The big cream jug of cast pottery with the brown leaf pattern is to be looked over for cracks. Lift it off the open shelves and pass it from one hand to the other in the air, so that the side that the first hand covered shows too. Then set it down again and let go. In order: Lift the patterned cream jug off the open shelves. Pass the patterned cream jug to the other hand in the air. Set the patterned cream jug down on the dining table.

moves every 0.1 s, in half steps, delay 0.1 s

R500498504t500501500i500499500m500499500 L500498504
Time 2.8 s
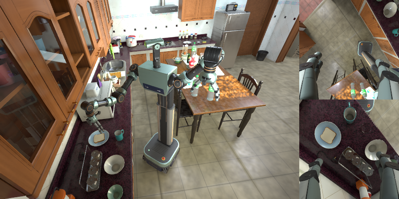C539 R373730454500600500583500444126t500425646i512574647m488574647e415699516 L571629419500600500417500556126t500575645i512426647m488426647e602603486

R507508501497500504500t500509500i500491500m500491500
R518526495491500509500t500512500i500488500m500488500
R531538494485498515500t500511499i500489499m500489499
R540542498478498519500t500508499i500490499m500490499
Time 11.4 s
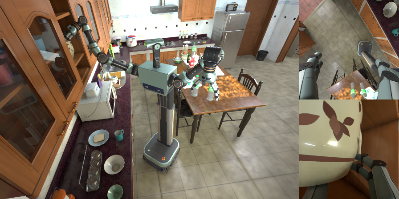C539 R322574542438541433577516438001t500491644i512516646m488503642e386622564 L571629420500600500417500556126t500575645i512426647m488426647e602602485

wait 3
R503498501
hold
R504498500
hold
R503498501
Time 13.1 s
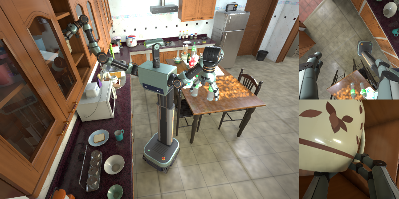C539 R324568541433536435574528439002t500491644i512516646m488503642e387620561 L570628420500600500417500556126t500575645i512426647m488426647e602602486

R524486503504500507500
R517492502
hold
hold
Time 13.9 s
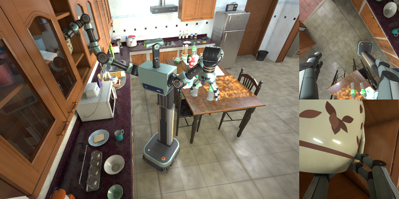C539 R327567541433536435574530439002t500491644i512517646m488503641e388620561 L570628420500600500417500556126t500574646i512427647m488427647e602602485

R510478490503512501500 Lt500488500i500512500m500512500
R514470481504518498500 Lt500490500i500511500m500511500
R522464474503524496500 Lt500493500i500511500m500511500
R532458471503532494500 Lt500495500i500511500m500511500
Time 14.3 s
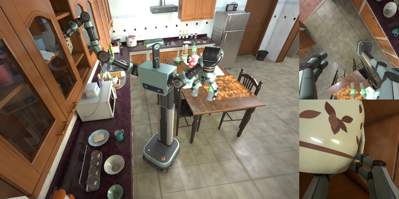C539 R328563537427539444567528431002t500490644i512516646m488503641e393615555 L570628420500600500417500556100t500560646i512443647m488443647e602602485

R541456471503536494500 Lt500495500i500511500m500511500
R549458473504536495500 Lt500494500i500511500m500511500
R555462476504538495500 Lt500492500i500511500m500511500
R562466480503538496500 Lt500491500i500511500m500511500
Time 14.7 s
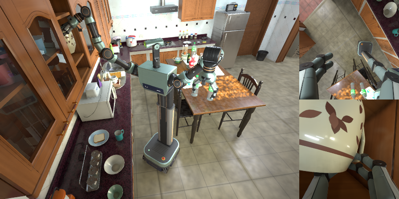C539 R336556531417545466548525416002t500490644i512516646m488503642e405606547 L571629420500600500417500556080t500553646i512456647m488456647e602602486

R566468480503538496500 Lt500491500i500512500m500512500
R570470482504536498500 Lt500491500i500512500m500512500
R575470486504534500500 Lt500491500i500512500m500512500
R579470491504532503500 Lt500492500i500506500m500506500
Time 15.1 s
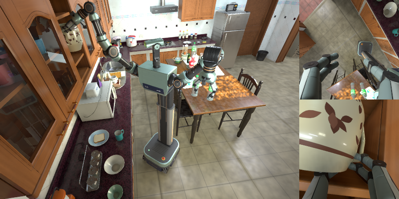C539 R352549527412547492522525406002t500490645i512516646m488503642e418600541 L571629420500600500417500556052t500540646i512472647m488472647e602602486

R581468494503528505500 L505498504498500501500t500489500i500505500m500505500
R581460501503518510500 L507502505496504505500t500488500
R583450505504508511500 L509504509491506509500t500497499i500504499m500504499
R587446496503496514500 L511506512484510516500t500489496i500510497m500510497
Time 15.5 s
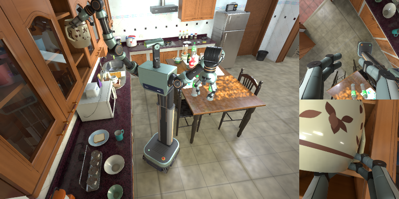C539 R366542526409542503509526404002t500490645i512516646m488503642e430595539 L571629420497600497419499558038t500530646i512475647m488475647e605605486

R590448480504484516500 L511508512478514519500t500496499i500502499m500502499
R581464453504472511500 L508510510476516522500t500490498i500505499m500505499
R567482427504468507500 L502512504476518522500t500501501i500495501m500495501
R548500410504466503500 L491514496479520523500t500502501
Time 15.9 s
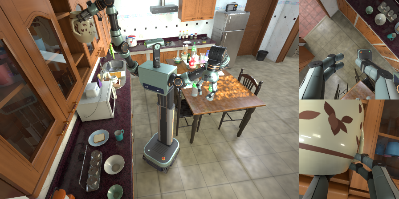C539 R383535517407535488523528407002t500491644i512516646m488503642e439592539 L573631421480596482426498567026t500523644i512480645m488480645e618620487

R537512402504464500500t500525485i500471486 L477516487481520524500i500495501m500495501
R530520406504464495500 L461520478487522526500
R530524408504464495500 L448526472492524527500
R529528416504464495500 L442532470499524528500
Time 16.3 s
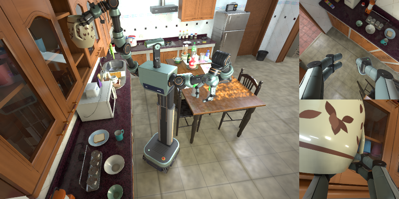C539 R391539494414538465547528416002t500490645i512516646m488502641e441594535 L564636416459588477439492579034t500526645i512475646m488475646e623639476

R528532418506464494500 L438538470506522528500
R528534418506462494500 L434540472511522528500
R526536422504462495500 L435540477513522527500e467568436
R523538430505464497500 L430538481513522527500e455580431
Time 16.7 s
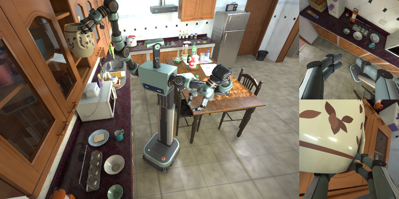C539 R398549473431543442571527435002t500490645i512516646m488503641e439599528 L548646408437577494459474587034t500526645i512475646m488475646e618654461

R521540434504464498500 L424536482511522528500e445584432
R520540437502464499500 L414526481509520529500e431584433
R522542440503462501500 L406516479506518531500e418580433
R523544446503462501500 L404494475498514529500e399568432
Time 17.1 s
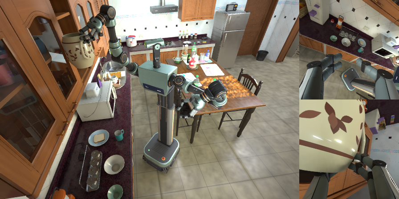C539 R403557459447545428585526454002t500490645i512516646m488503641e433608520 L532650404423564507477462590034t500526645i512475646m488475646e604671447

R526546452503462501500 L405472477494510526500
R529548457501462502500 L408448482492508523500
R530548463502462504500 L413438486490504519500
R535552467502462504500 L416430489489502517500
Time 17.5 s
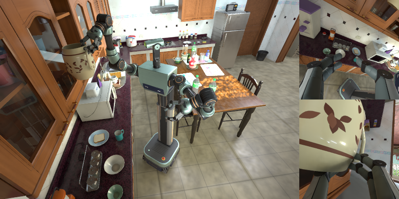C539 R410570446472546416595526483002t500490645i512516646m488503642e428619513 L509640398413549509489465593034t500526645i512475646m488475646e579678434

R541550471501462502500 L421426493490502515500
R545552473501462502500 L424422498490500515500
R548552476502462504500 L423422501490498515500
R552552478502462504500 L423424506491498512500
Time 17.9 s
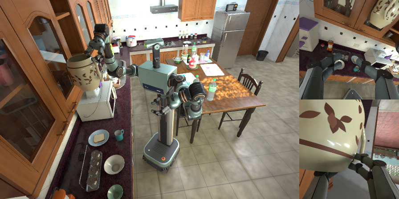C539 R418581439493547412596526506002t500490645i512516646m488503642e425631507 L495626396409542507493469595034t500526645i512475646m488475646e558671429

R558552477499460503500 L422420511491498512500
R557550480499462503500 L424424515491498512500
R563550481501462502500 L421426518491496512500
R568550483501462502500 L419426524490496510500
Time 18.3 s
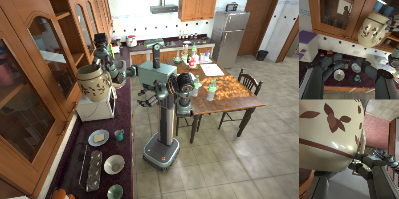C539 R431593433518547414591526533002t500490645i512516646m488503642e426642503 L478610397406535503494475597034t500526645i512475646m488475646e541661429

R569550485499464503500 L419430526491496509500
R564546488499466503500 L418438529491496509500
R554538491499470503500 L421450530491496509500
R545530494499476503500 L431460529492498507500
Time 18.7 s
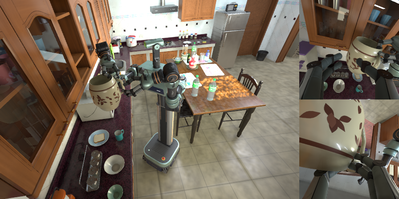C539 R445604429539547421580525555002t500490645i512516646m488503642e430651500 L460597402404529499493481598034t500526645i512475646m488475646e526653433

R531520499497484504500 L451476522496498505500
R518508504497490504500 L474486514
R508498507
hold
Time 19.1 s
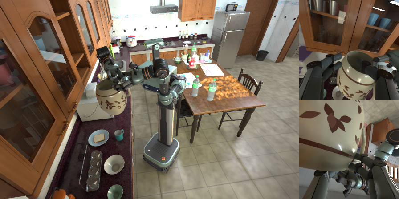C539 R450607428546547425575526561002t500490645i512516646m488503642e431654499 L453594404404527498493482598034t500526645i512475646m488475646e521651435

R501494506
R499494507496500502500
hold
L500496509
